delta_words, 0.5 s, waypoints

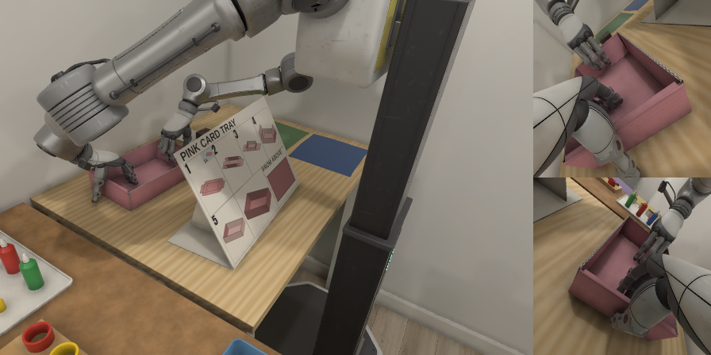R -249 597 1031, -2 100 -1, -55 -2 -83, 29, tips 15 30 133, 25 75 135, 7 75 135, -11 73 131. L -393 613 842, 1 100 3, -55 3 -83, 104, tips 9 10 133, 25 -112 135, 7 -110 135, -11 -113 132. Base. Camera 630, 4 54 84, 100 -7 0

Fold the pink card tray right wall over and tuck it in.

R left 1 down 10 near 1 tipaway 1 tipright 1 close 3t500501500i500499500m500498500r500499500 L left 1 down 6 near 4 tipnear 2 tipleft 1 close 14t500500500i500500500m500509502r500500500 B500500500
